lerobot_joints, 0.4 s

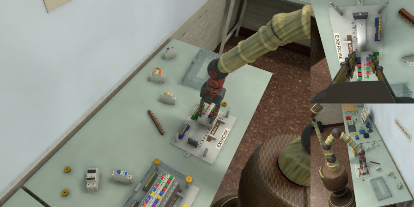R joints 20 -3 35 113 0 34 -98, 418 -144 78, 0 -1 -100, 98 -21 0, 43. Torso joints 245. Base. Camera 390 632 975, 23 -63 -74, -94 -34 0
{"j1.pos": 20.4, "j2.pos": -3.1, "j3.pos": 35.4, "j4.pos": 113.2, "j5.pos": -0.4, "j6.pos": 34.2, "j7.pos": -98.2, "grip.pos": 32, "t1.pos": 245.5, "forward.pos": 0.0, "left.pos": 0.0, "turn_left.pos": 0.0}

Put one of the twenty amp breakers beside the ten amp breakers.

{"j1.pos": 20.5, "j2.pos": -3.6, "j3.pos": 35.2, "j4.pos": 113.5, "j5.pos": -0.6, "j6.pos": 34.5, "j7.pos": -98.2, "grip.pos": 25, "t1.pos": 245.6, "forward.pos": -0.1, "left.pos": -0.1, "turn_left.pos": 0.0}
